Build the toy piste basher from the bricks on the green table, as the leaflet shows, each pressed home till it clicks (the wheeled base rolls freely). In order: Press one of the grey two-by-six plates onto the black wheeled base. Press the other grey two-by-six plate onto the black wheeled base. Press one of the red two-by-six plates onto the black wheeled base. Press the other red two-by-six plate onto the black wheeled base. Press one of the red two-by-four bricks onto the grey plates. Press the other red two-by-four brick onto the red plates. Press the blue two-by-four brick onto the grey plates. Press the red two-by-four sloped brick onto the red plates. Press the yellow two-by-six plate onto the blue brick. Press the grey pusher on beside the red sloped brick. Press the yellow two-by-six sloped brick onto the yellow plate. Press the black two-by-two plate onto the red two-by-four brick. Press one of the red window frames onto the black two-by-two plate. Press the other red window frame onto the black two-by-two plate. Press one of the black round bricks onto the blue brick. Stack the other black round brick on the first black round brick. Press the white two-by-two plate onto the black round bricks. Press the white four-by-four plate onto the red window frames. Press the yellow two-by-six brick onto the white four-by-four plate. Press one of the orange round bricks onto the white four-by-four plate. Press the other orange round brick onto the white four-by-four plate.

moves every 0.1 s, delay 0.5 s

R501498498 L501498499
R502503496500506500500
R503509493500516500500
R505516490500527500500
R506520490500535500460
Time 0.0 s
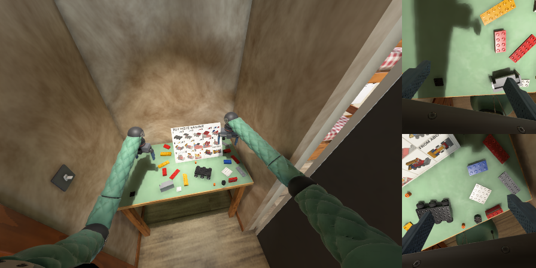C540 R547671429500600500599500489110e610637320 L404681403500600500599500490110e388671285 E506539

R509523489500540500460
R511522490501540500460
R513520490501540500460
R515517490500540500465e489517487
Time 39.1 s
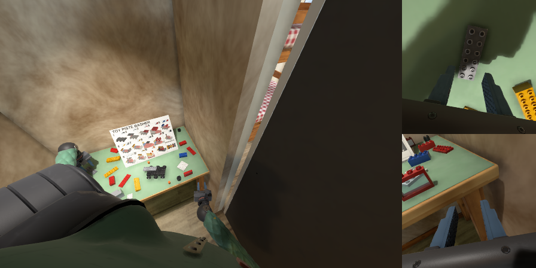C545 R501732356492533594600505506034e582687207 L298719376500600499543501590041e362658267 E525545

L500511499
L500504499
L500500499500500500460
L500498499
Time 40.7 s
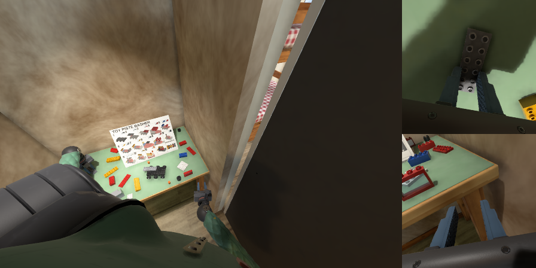C545 R501732356492533594600505506034e582687207 L298727376500600500542500591024e364659269 E525545

L564487490500494499500
L565492491499493499500
L565494492499493499500
L564495493500493499500
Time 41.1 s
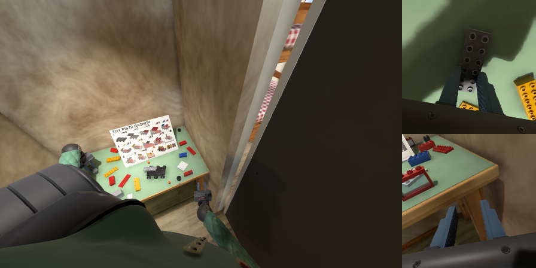C545 R501732356492533594600505506034e582687207 L309717374499600500540500592024e369663261 E525545

L565495494500492500500
L565496497500491500500
L565496499500491499500e537515499
L565496500500491499500e537514501
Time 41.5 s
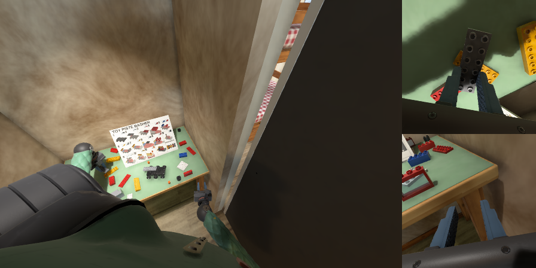C545 R501732356492533594600505506034e581687208 L331712372499600500533500594024e378670255 E525545

L563496500500491500500e538514502
L564497500500490500500e541514503
L563496499500491499500
L562498498500491499500
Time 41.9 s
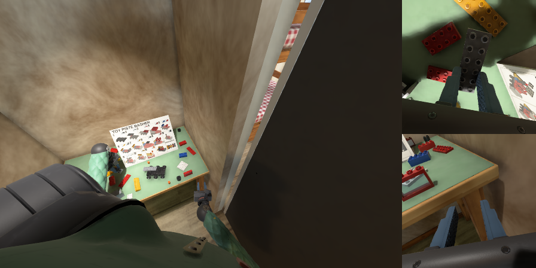C545 R501732356492533594600505506034e581687208 L358711370499600500522500598024e394678251 E525545

L555501498500492500500
L545508498500494500500
L530513499500497500500
L515510499
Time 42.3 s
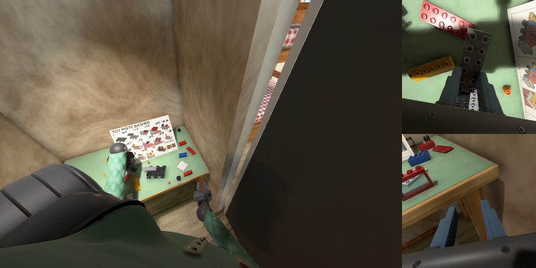C545 R500732356492533594600505506034e581688208 L384710370499600500508500600024e409684250 E525545

L505503499
hold
hold
L500503497
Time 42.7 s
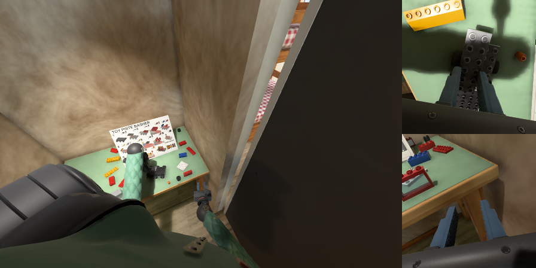C545 R500732356492533594600505506034e580687208 L406711370500600500497500600024e426687249 E525545

L499508496
L498508497500499500500
L498504499
L499502500
